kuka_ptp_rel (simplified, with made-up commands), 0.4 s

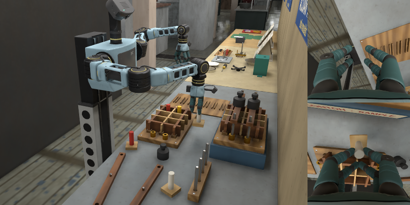R joints 90 22 -87 79 -91 93 -39, 525 -69 141, 0 0 -100, 11 -99 0, 14, tips 19 -14 130, 19 16 131, -19 5 128, -19 -5 128. L joints 79 118 -65 120 -78 100 -16, 272 498 217, 0 1 -100, 94 -35 0, 28, tips 18 22 131, 19 -22 131, -19 -22 131, -19 21 131. Torso joints 685. Base. Camera 797 -1253 693, -36 85 -39, 92 39 0

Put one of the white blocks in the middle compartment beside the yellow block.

R: PTP_REL {A1 3.17, A2 2.88, A3 2.03, A4 16.88, A5 4.77, A6 2.93, A7 18.52}
R: GRIP(0.0)
L: PTP_REL {A1 -0.01, A2 -0.08, A3 0.08, A4 -0.05, A5 0.02, A6 0.09, A7 0.04}
